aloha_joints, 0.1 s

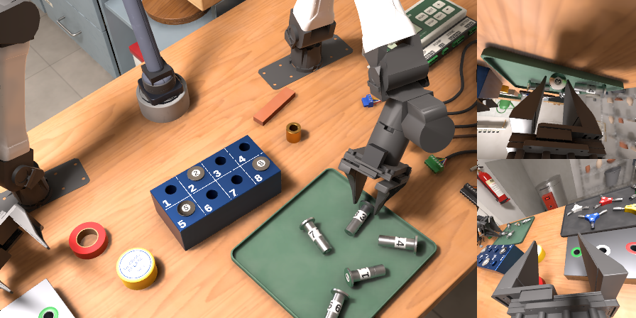R joints -62 -26 168 20 12 120, 283 -348 127, 89 40 -20, 37 -91 -18, 75. L joints 9 13 116 27 57 -53, 421 175 25, 24 -60 -77, 93 36 1, 36. Camera 836 -254 907, -55 27 -79, 51 86 -7
[0.165, 0.231, 2.031, 0.471, 0.990, -0.919, 0.48, -1.081, -0.461, 2.924, 0.350, 0.212, 2.094, 1.00]

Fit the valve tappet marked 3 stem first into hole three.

[0.165, 0.231, 2.032, 0.468, 0.990, -0.918, 0.44, -1.081, -0.461, 2.924, 0.350, 0.212, 2.094, 1.00]
